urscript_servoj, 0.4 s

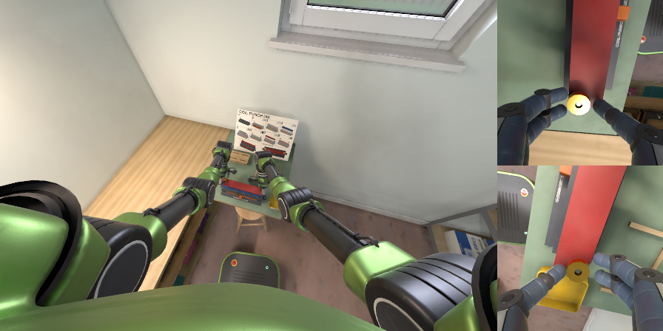R joints -23 35 35 7 -109 10, 532 -18 106, 1 0 -100, 97 23 2, 33, tips 0 -26 145, 12 24 147, -12 25 146. L joints -2 33 40 -6 -111 -8, 569 218 107, 2 1 -100, -98 18 -2, 30, tips 0 24 145, 12 -23 146, -12 -23 146. Torso joints 824. Base. Head 7 57. Camera 106 10 1016, 54 7 -84, 12 -99 0
servoj([-0.4003, 0.6178, 0.6121, 0.1156, -1.8997, 0.1720]) # right
rq_move(189) # right
set_thumb([0.000, -0.026, 0.145]) # right
set_index([0.012, 0.024, 0.147]) # right
set_middle([-0.012, 0.025, 0.146]) # right
servoj([-0.0312, 0.5728, 0.6951, -0.1066, -1.9379, -0.1468]) # left
rq_move(194) # left
set_thumb([0.000, 0.024, 0.145]) # left
set_index([0.012, -0.023, 0.146]) # left
set_middle([-0.012, -0.023, 0.146]) # left
set_torso([0.824])
set_base([0.000, 0.000, 0.0000])
set_head([0.1237, 0.9963])

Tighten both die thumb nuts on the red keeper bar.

servoj([-0.5298, 0.4984, 0.8202, -0.5068, -1.8016, -0.8085]) # right
servoj([0.0988, 0.4704, 0.8671, 0.5124, -1.8101, 0.8343]) # left
rq_move(189) # left
set_thumb([0.000, 0.026, 0.145]) # left
set_middle([-0.012, -0.025, 0.147]) # left
set_base([0.000, 0.000, 0.0004])
